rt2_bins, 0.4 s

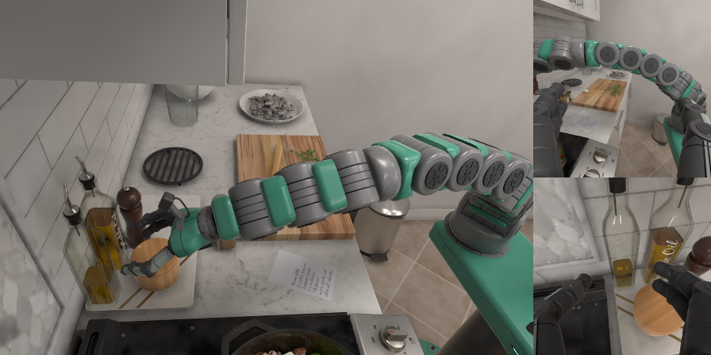R 977 -81 183, 83 -20 -52, -23 -97 0, 72, tips 0 -45 145, 12 44 147, -12 44 147. L 416 217 346, 9 -99 -7, -100 -9 1, 126, tips 0 75 145, 12 -74 147, -12 -74 147. Camera 867 347 707, -19 -74 -65, -98 19 8

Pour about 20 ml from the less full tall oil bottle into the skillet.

0 134 125 123 127 124 127 127 128 132 128 128 125 128 128 125 128 128 128 128 128 128 128 0 128 128 128 128 128 128 128 128 128
